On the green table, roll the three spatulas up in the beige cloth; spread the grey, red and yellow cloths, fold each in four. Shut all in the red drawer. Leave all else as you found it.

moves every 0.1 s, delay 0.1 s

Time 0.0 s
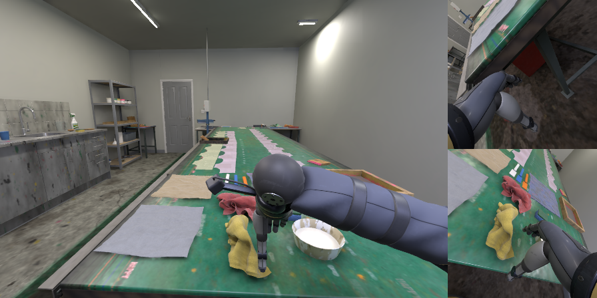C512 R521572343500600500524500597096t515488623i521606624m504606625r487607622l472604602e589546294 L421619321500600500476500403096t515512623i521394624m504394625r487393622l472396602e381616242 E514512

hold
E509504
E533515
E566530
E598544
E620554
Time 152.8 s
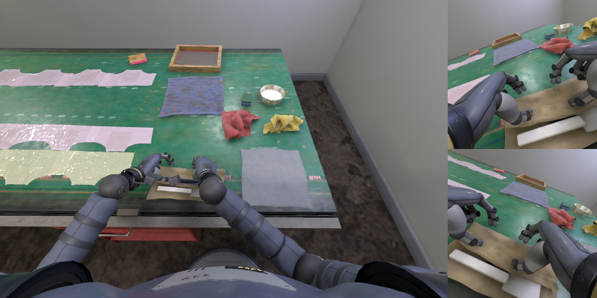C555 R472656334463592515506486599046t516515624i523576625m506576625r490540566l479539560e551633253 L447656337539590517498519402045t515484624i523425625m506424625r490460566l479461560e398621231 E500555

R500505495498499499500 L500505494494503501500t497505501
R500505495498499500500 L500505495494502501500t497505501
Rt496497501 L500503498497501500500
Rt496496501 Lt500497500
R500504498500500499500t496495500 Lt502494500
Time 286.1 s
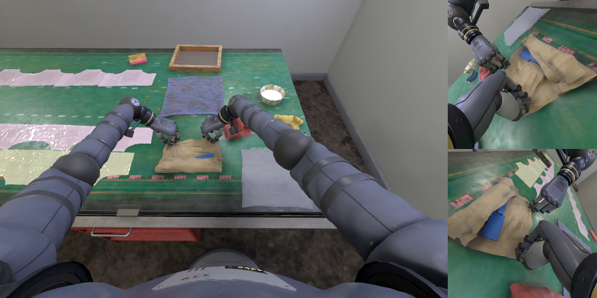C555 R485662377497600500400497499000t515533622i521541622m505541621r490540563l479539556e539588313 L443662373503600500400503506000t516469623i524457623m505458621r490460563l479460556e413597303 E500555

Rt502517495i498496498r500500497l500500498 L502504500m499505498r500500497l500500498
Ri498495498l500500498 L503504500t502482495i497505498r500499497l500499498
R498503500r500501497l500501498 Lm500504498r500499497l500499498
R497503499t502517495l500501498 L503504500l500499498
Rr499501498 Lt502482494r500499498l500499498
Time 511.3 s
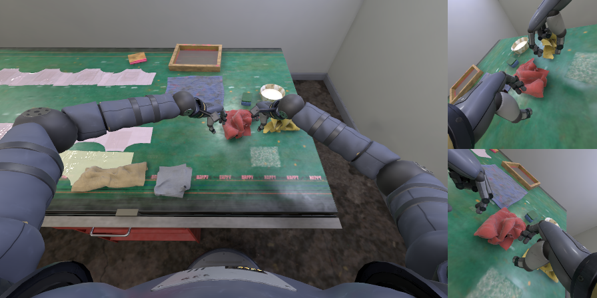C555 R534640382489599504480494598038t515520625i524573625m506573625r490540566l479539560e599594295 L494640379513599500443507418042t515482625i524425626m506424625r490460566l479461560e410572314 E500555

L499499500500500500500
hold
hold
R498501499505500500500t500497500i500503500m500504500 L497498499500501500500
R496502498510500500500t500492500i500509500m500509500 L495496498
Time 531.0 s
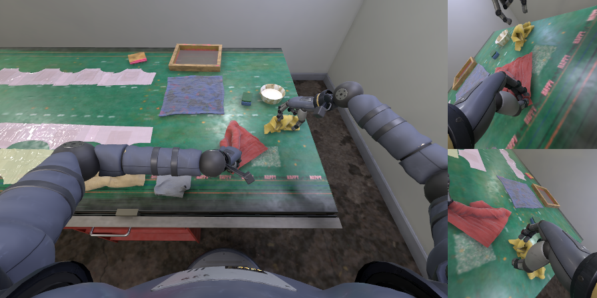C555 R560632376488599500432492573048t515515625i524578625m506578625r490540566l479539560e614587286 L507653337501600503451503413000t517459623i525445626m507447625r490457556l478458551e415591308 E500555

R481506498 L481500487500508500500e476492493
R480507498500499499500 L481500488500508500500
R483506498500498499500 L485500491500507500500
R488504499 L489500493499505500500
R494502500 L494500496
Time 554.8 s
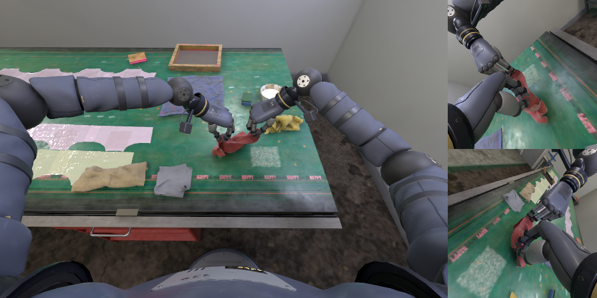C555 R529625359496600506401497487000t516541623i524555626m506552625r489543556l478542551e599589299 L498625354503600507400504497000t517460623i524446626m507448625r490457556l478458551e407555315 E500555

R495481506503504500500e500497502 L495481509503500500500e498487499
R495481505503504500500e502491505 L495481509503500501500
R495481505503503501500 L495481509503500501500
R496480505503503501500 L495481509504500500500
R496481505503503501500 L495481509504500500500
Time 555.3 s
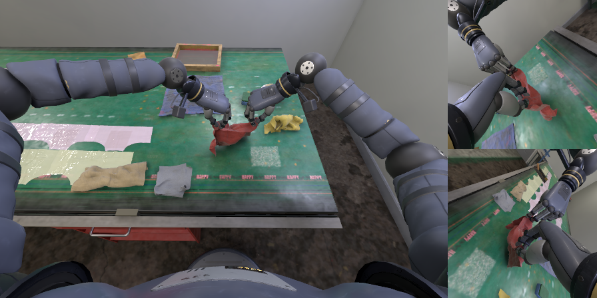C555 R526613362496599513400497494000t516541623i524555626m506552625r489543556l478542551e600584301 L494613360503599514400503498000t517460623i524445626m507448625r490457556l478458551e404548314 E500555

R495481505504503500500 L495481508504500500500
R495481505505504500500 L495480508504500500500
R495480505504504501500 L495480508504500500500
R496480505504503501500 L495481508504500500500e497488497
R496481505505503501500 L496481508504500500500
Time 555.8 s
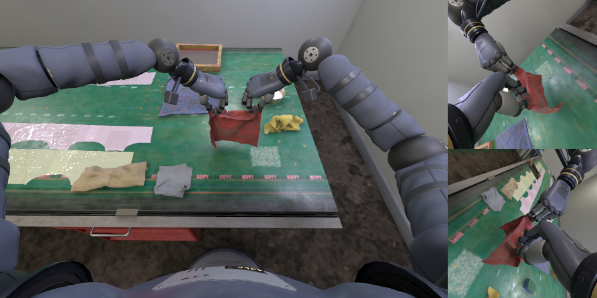C555 R524603365496598520400496499000t516541623i524555626m506552625r489543556l478542551e600581303 L492603364503598521400503498000t517460623i524445626m507447625r490457556l478458551e402544312 E500555

R497484504504503500500 L497484507504500500500
R498489503503502500500 L497488505503500500500
R498494502 L498494502
hold
hold
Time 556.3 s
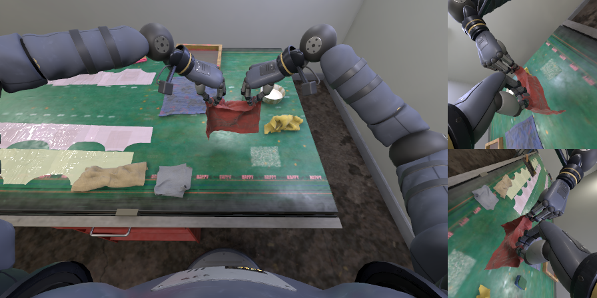C555 R523597367496597526400496503000t516541623i524555626m506552625r489543556l478542551e599579304 L491597367503597525400504498000t517460623i524445626m507447625r490457556l478458551e401541311 E500555

hold
hold
hold
hold
hold
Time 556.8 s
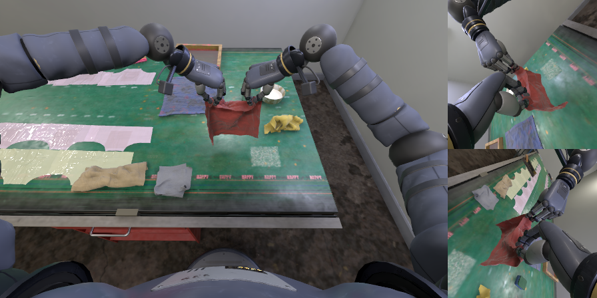C555 R523597367496597526400496503000t516541623i524555626m506552625r489543556l478542551e599579304 L491597367503597525400504498000t517460623i524445626m507447625r490457556l478458551e401541311 E500555

hold
hold
hold
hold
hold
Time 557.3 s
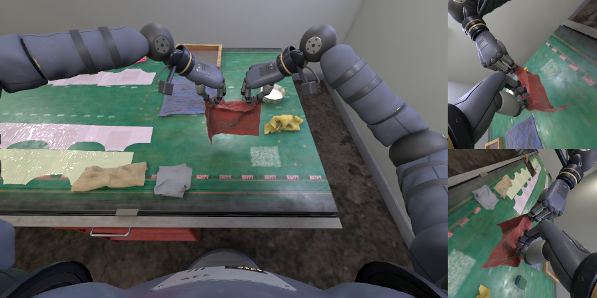C555 R523597367496597526400496503000t516541623i524555626m506552625r489543556l478542551e599579304 L491597367503597525400504498000t517460623i524445626m507447625r490457556l478458551e401541311 E500555

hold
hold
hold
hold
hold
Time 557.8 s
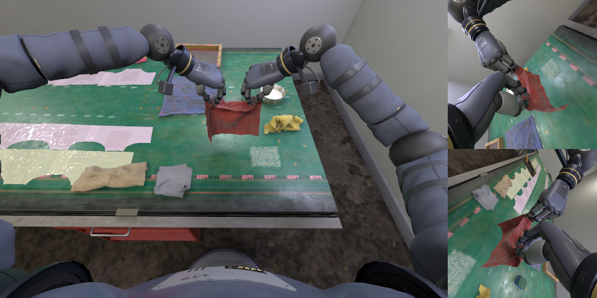C555 R523597367496597526400496503000t516541623i524555626m506552625r489543556l478542551e599579304 L491597367503597525400504498000t517460623i524445626m507447625r490457556l478458551e401541311 E500555

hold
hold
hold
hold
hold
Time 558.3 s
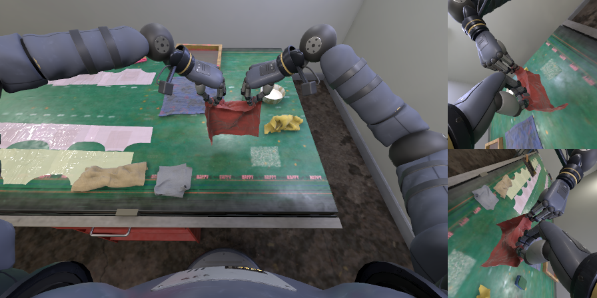C555 R523597367496597526400496503000t516541623i524555626m506552625r489543556l478542551e599579304 L491597367503597525400504498000t517460623i524445626m507447625r490457556l478458551e401541311 E500555

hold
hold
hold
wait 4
R501500510501500500500 L500500510502500500500
R502500520503500500500 L500500521504500500500
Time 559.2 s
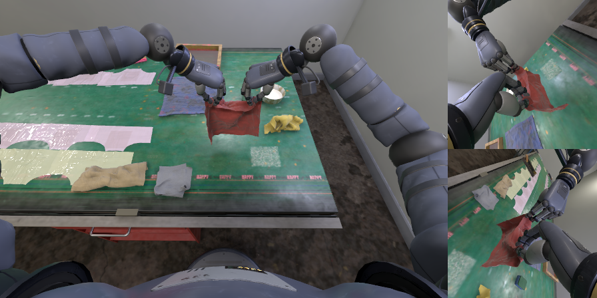C555 R523597368496597526400496503000t516541623i524555626m506552625r489543556l478542551e599579305 L491597368503597526400504498000t517460623i524445626m507447625r490457556l478458551e402541312 E500555

R503501527505500500500 L500502528505500500500
R503503531505500500500 L501503530505500500500
R503503527505500500500 L500504527505500500500
R503503521505500500500 L500503521505500499500e509504505
R502504515504500500500 L500504515504500499500
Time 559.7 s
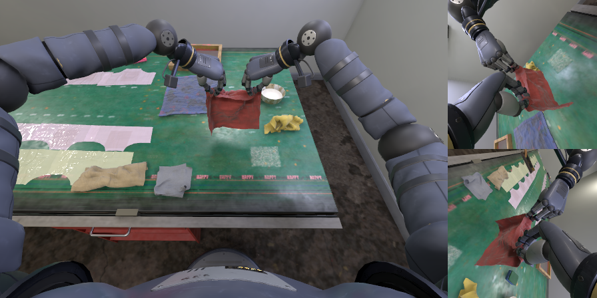C555 R524598381496594533400495502000t516541623i524555626m506552625r489543556l478542551e594578308 L491598381503594533400504498000t517460623i524445626m507447625r490457556l478458551e407545315 E500555

R502505509503500500500 L500505510503500500500
R501507504 L500507505502500500500
R500509500501500500500 L500508500
R500512492 L500512492
R500515485 L500516485
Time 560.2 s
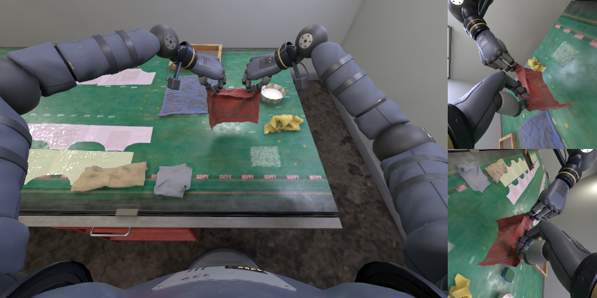C555 R525601386496593537400495502000t516541623i524555626m506552625r489543556l478542551e592579308 L491601387504593538400505499000t517460623i524445626m507447625r490457556l478458551e409547316 E500555

R500515482 L500515482
R500512482e512505490 L500512481
R501510481499500500500 L500510481499500500500
R500509480498500500500 L500508481498500500500
R500509480498500500500 L500508480498500500500e493496496
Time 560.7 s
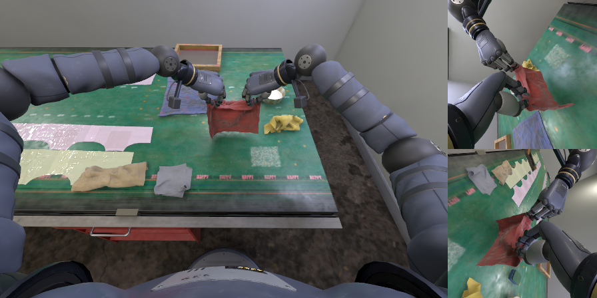C555 R525609376496593537400495502000t516541623i524555626m506552625r489543556l478542551e600584301 L491610376504593537400505499000t517460623i524445626m507447625r490457556l478458551e403549313 E500555

R500508480497500500500 L500507480498500500500e492494495
R500507479497500500500 L500507479497500500500e495496497
R500507479497500500500 L500508479497500500500
R500507479497500500500 L500507479497500500500
R500507479497500500500 L500508479497500500500
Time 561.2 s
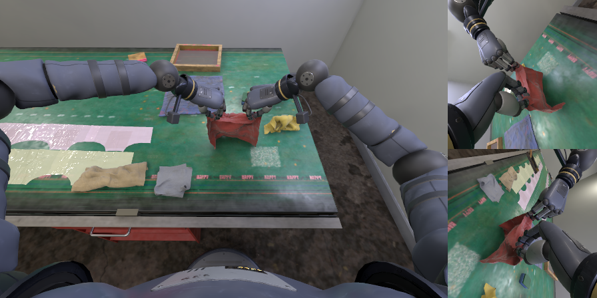C555 R525614366497594533400495502000t516541623i524555626m506552625r489543556l478542551e604587297 L491614366504594533400505498000t517460623i524445626m507447625r490457556l478458551e400547312 E500555

R500508480497500500500 L500508480497500500500
R500509481497500500500 L500509481497500500500
R500510482497500500500 L500510482497500500500
R499510483497500500500 L500511482e499499499
R500512483497500500500 L500511483498500500500e499497499
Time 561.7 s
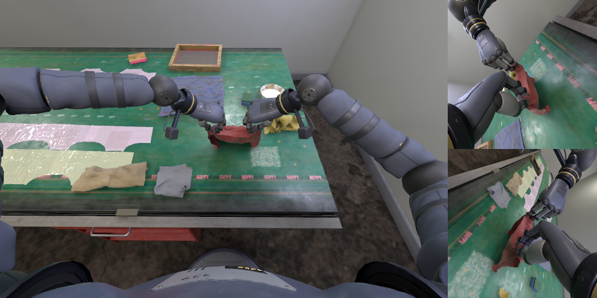C555 R525618355497596527400496503000t516541623i524555626m506552625r489543556l478542551e608589292 L491618355504596528400505498000t517460623i524445626m507447625r490457556l478458551e398547310 E500555

R500513484498500500500 L500512484497500500500
R500513484498500500500 L500514484497500500500
R500514485498500500500 L500515484497500500500
R500515485497500500500 L500515484
R500516485497500500500 L500515485498500500500
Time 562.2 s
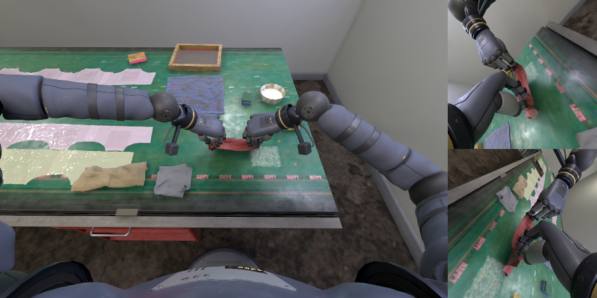C555 R525625345497597523400496503000t516541623i524555626m506552625r489543556l478542551e610591287 L491626346504597523400505497000t517460623i524445626m507447625r490457556l478458551e397548309 E500555

R500516485498500500500 L500516485497501500500
R500516485498500500500 L499516486497501500500
R500516486497500500500 L500516486498500500500
R500517486497500500500 L500517485497500500500
R500517486497500500500 L500517486497500500500
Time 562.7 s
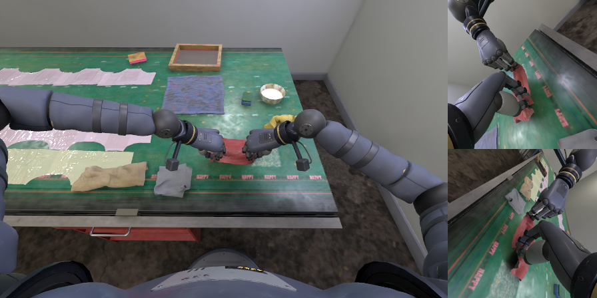C555 R525634337497598518400496503000t516541623i524555626m506552625r489543556l478542551e612594282 L490634337504598519400504498000t517460623i524445626m507447625r490457556l478458551e396553309 E500555

R500516485 L500516486498500500500
R500516485498500500500 L500516485497500500500e501509500
R500516485497500500500 L500516485497500500500e502510500
R500516485497500500500 L500516485497500500500e501512499
R500516485497500500500 L500516485497500500500e501512499
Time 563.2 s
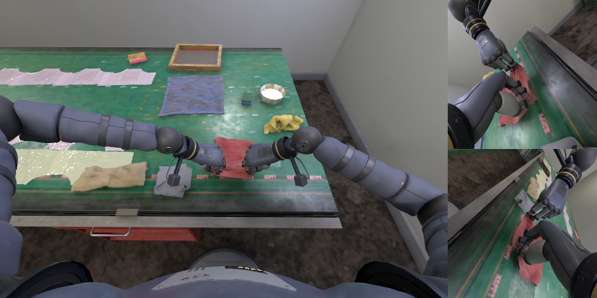C555 R525644329497599513400496504000t516541623i524555626m506552625r489543556l478542551e613597277 L491644329504599514400504498000t517460623i524446626m507447625r490457556l478458551e397559309 E500555

R500515485497500500500 L500515485497500500500
R500514485497500500500 L500513484497500500500
R500513483496500500500 L500513483497500500500
R500512483496500500500 L500512483496500500500
R500512483496500500500 L500512483496500500500
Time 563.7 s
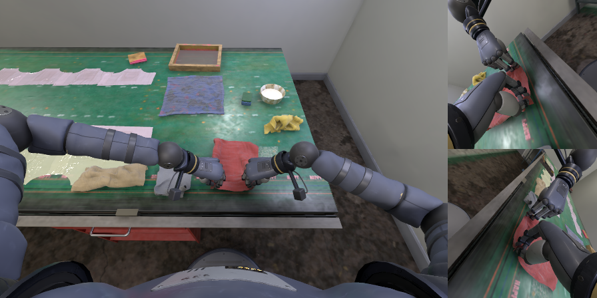C555 R525652320497600507400496504000t516541623i524555626m506552625r489543556l478542551e614599272 L490652320504600508400504497000t517460623i524446626m507448625r490457556l478458551e396565308 E500555

R500511483496500500500 L500511483496500500500
R500509485496500500500 L500509486497500500500
R500506489497500500500 L500506489497500500500
R500503494 L500503494
hold
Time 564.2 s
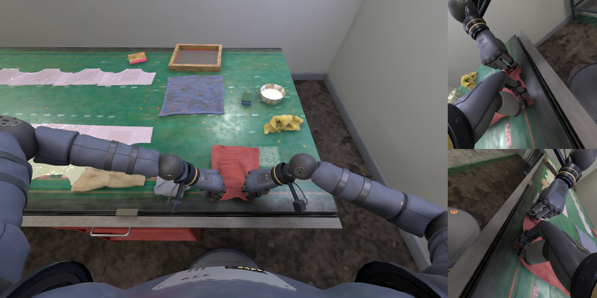C555 R525658311496600500400496504000t516541623i524555626m506552625r489543556l478542551e615600269 L490658312504600501400504497000t517460623i524446625m507448625r490457556l478458551e396570306 E500555

R500500500
hold
R500500500 L500500500
R500502500 L500501500
R500503500500500501500 L500503500500500499500
R500504500 L499504500
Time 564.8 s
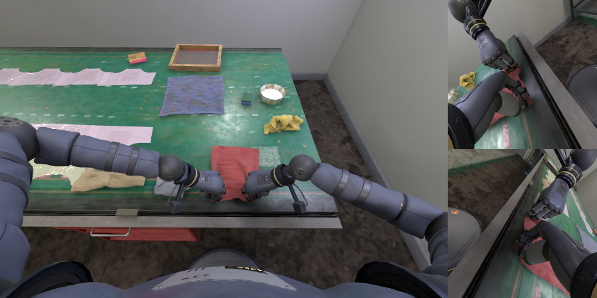C555 R525658311496600500400496504000t516541623i524555626m506552625r489543556l478542551e615601269 L490658311504600500400504497000t517460623i524446625m507448625r490457556l478458551e396571306 E500555

R500504501500500501500 L499503500
L499502500
hold
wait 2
L500501500
R501502500
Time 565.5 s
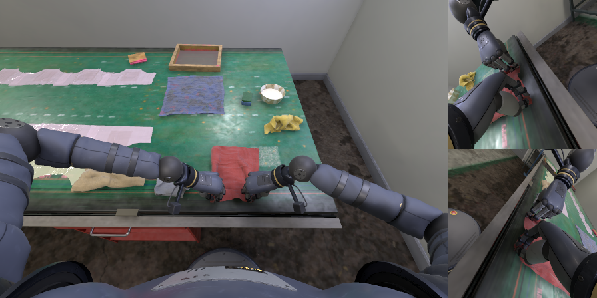C555 R524659311495600500400495504000t516541623i524555626m506552625r489543556l478542551e615601268 L490659311505600500400505497000t517460623i524446626m507447625r490457556l478458551e396571306 E500555

L500502500
hold
hold
hold
R501502500500500500500 L500502500
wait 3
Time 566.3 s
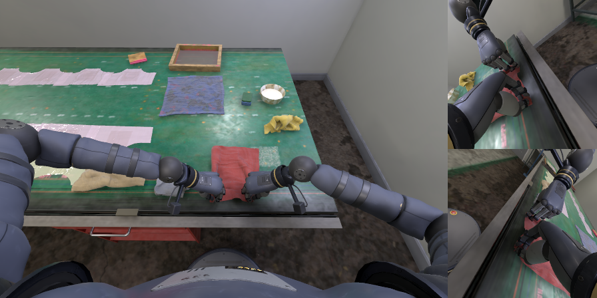C555 R524659311494600500400494504000t516541623i524555626m506552625r489543556l478542551e615601268 L490660311505600500400505497000t517460623i524446625m507448625r490457556l478458551e396572306 E500555

Rt502515494i498490496m500493496 Lt500485494i497509496m499506496
R503502501t500501499i499501499m500504499r501498502l500500501 L498501500t499499499i499497499m499495499r500502503l501500501
R504502500t499484501i500514500m501517500r501498506l500499504 L497501500t498517502i500482501m500480501r500502507l500501504
R504502500t499477502i500518500m500520501l501498505 L496501501t498525502i500478500m500481501r500502506l500502505
R503501500t499478502i500517500m500518501l500499504 L496501501t499523502i500479500m500480501
R503500500r500500502 L495501500t499519500m500490500r500500502
R503500500t500490500r500500502l500500502 L495502500500500500500t500516500i500497500r500500502l501500502
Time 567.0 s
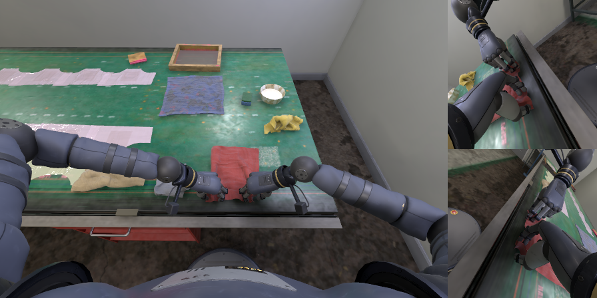C555 R526660311495600500400495504036t515523624i524573626m506574625r490541562l478540556e616600267 L489660311505600500400505497039t515477624i524422625m506424625r490459562l478460556e395571305 E500555

R503501500t500492500 L495502500t500514500r500500502
R503501500r500500502 L495502500t500511500r500500502
R503501500r500500502l500500501 L495502500t500510500i500501500l500500502
R503501500 L494502500t500508500
R504501500l501499501 L494502499t500506500
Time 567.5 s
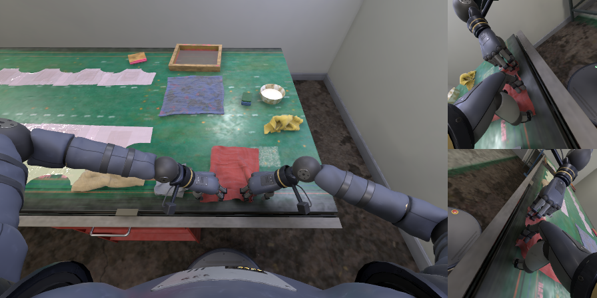C555 R527660311495600500400495504043t515517624i524575625m506576625r491541565l478540558e617600267 L487660311505600501400505497051t515487624i524421626m506422625r490459565l479460558e394570305 E500555

R504501500l501499501 L495502499r500501501
R503500500 L495503500t501504501l501501500
R503500500t500497500 L495503500t501503501
R503501500 L494502500
R503501500t501500500 L494503499t501505501
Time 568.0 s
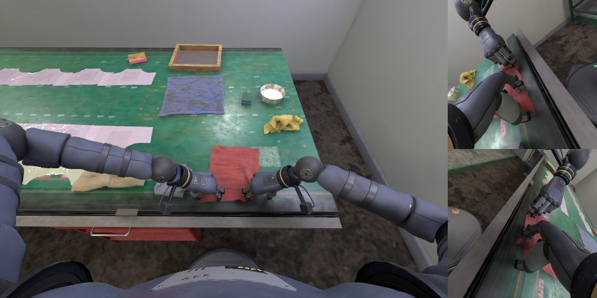C555 R529660311495600500400495504045t515516624i524575625m506576625r491541566l479539559e618599266 L485660311505600501400505497050t515486624i524421625m506422625r490460566l479461560e393569305 E500555

R503500500 L494503499
Rt501499501 L495503499
hold
R500501501t500500501 L497503499
hold
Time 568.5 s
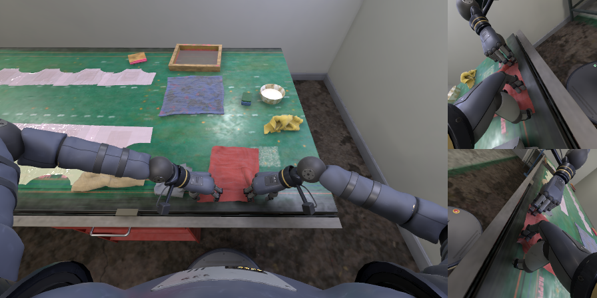C555 R530660311495600500400495504044t515517625i524575625m506576625r491541566l479539559e618598266 L483660311505600501400505497047t515483624i524421625m506422625r490460566l479461560e392568304 E500555

Lt501509500
Rt499500500
Lt501509500
hold
Rt499502500i500498500m500498500 Lt500505501i500502500m500502500
R499497500t499506500i500495500m500495500 L498498500t500497501i500505500m500505500
R500491500501500500500i500495500m500495500 L497491500t500496500i500505500m500505500
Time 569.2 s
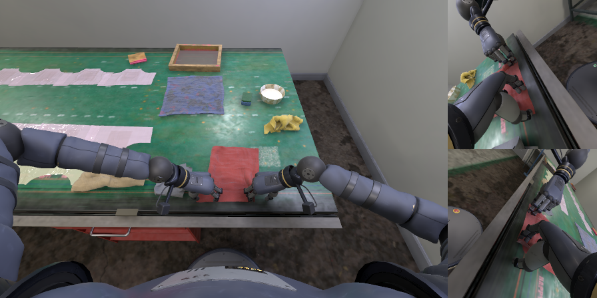C555 R530659311495600500400495504041t515518625i524574625m506575625r491541566l479539559e618598266 L483660311505600501400505497048t515485625i524423626m506423625r490460566l479461560e392568304 E500555

R500487501501500499500t500502499i500499500m500499500 L498483502499500499500i500505500m500505500
R500486500t501508498i500496499m500496499l500500499 L499479504t500494500i500505500m500505500
R501489499t500502500i500499500m500499500l500500501 L498481507
R501493500500500499500t500506499i500497499m500497499r500500499l500500499 L496485511500499500500t500496500e493494495
R501495501t500509498i499495499m500495499r500500497l500500497 L494488517500498500500t500496499i500503499m500503499r500500499e493498494
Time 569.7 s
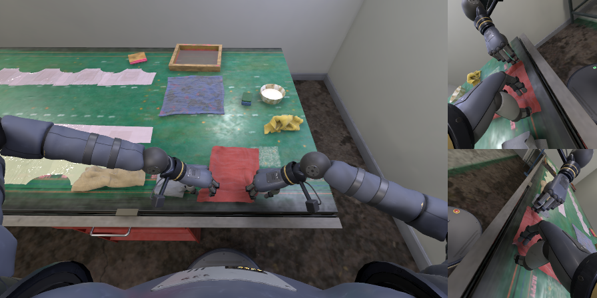C555 R531653311496600501400496504028t515526624i524569625m506570625r491541566l479539559e620596266 L482651314505600500400505497033t515478625i524430626m506430625r490460566l479461560e390560304 E500555

R501496501t500498500i500500501m500500501r500500501l500500501 L491490521500498500500t500498500i500501500m500501500
R502497501i500502501m500502501l500500501 L491490526m500499500
R502498500l500500502 L492491528500498500500i500499500m500499500
R502498500m500501500 L493493529m500499500r500499500
R502498501500500499500 L494495528500498500500
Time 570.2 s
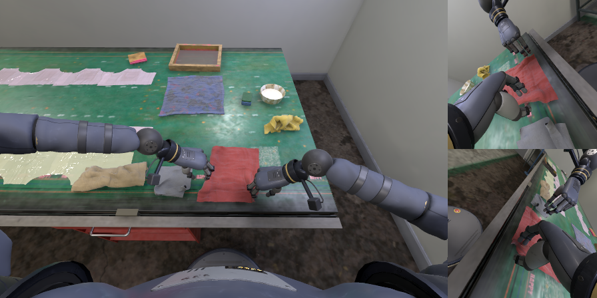C555 R532651311497600501400497504029t515525624i523569625m506570625r491540566l479539560e621595266 L478645327505600500400505493030t515476625i524431625m506431625r490460566l479461559e387559302 E500555

L495497527
R501499500 L497498527
R501498500 L500500525e510504508
R502498500 L503502524500500501500
R502498500500500499500 L504503524
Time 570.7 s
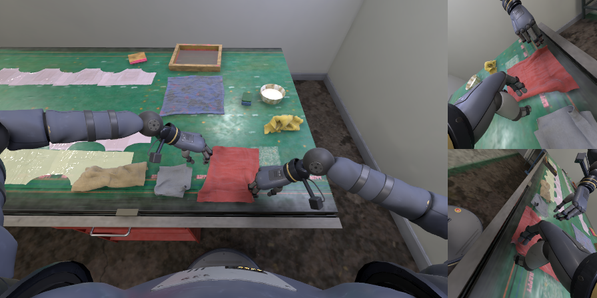C555 R533651311498600501400498504030t515525624i523569625m506570625r491540566l479539560e621594266 L476644342505600500400505492030t515476625i524431625m506431625r490460566l479461559e390562303 E500555

L505505524500500502500
R501499500 L506506524500500502500
R501499500 L508507525500500502500
R501499500500500499500 L508508521500500502500
R501499500 L507507516501500502500
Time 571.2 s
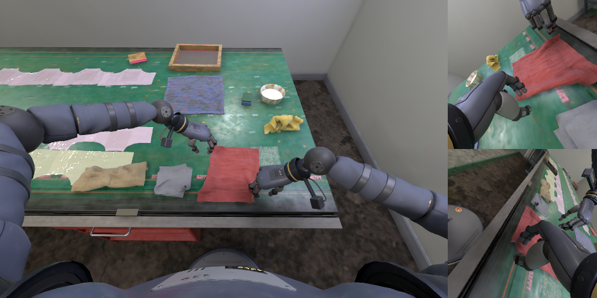C555 R533650311499600501400499504030t515525624i523569625m506570625r491540566l479539560e621593267 L480648356502600499400501492030t515476625i524431625m506431625r490460566l479461559e401568310 E500555

L504504509e510499506
L501501503
hold
R500500499 L499500500
hold
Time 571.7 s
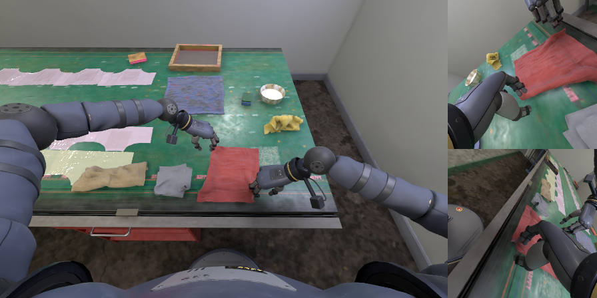C555 R534650311500600501400500504030t515525624i523569625m506570625r491540566l479539560e621593267 L481649359501600500400501492030t515476625i524431625m506431625r490460566l479461559e404567312 E500555

R498500500499500498500
R495501501499500496500
R493502501500500495500
R493504501500500494500
R495505501499500495500
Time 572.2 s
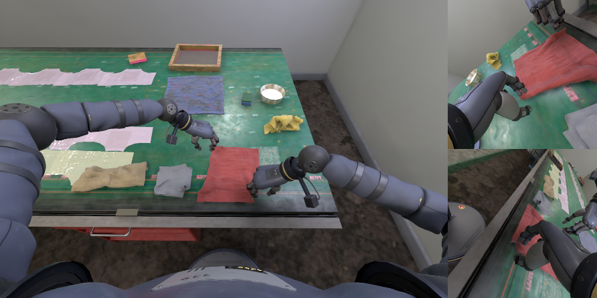C555 R531651312507600500400507504030t515525624i523569625m506570625r491540566l479539560e618596270 L481649359501600500400501492030t515476625i524431625m506431625r490460566l479461559e404567312 E500555

R498506500
R500507499500500500500
R500508499
R500509500
R500510500 L500500500
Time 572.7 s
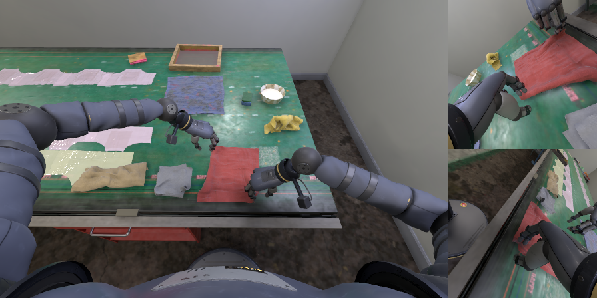C555 R531655312509600499400509504030t515525624i523569625m506570625r491540566l479539560e616597271 L481649359501600500400501492030t515476625i524431625m506431625r490460566l479461559e403567312 E500555

R500510500
R500508500
R500505500
hold
hold
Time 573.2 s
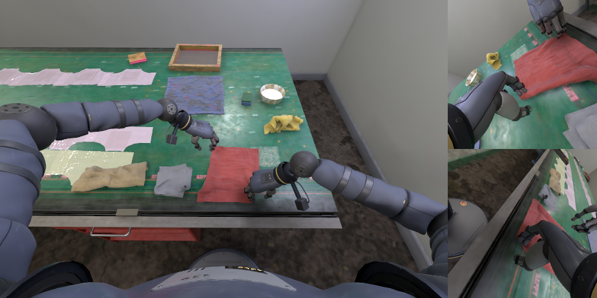C555 R531659312509600499400509504029t515525624i523569625m506569625r491540566l479539560e616599270 L481649359501600500400501492030t515476625i524431625m506431625r490460566l479461559e404568312 E500555

hold
hold
R500501500
hold
Rm501501500
Ri501501500
R500501500
hold
R500501499
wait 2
Rm499501501
R502501500
R505501500i500501501
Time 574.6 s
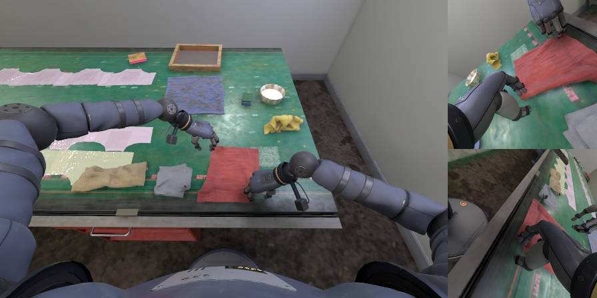C555 R531659312509600499400509504030t515525624i524569625m506570625r491540566l479539560e616599270 L481649359501600500400501492030t515476625i524431625m506431625r490460566l479461559e404568312 E500555

R508501500
R508501499i499501500
R508500499i499500500
R507500500i500499500m500499500
R507501500i500499500
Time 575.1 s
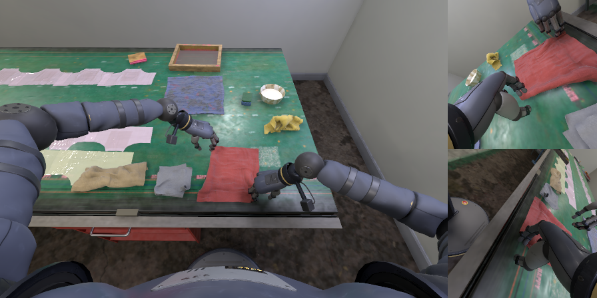C555 R535659311509600499400509504031t515525624i523570626m506570626r491540566l479539560e618597268 L481649359501600500400501492030t515476625i524431625m506431625r490460566l479461559e403568312 E500555

R507501500
R507501500
R508502499
R508502499
R508502499
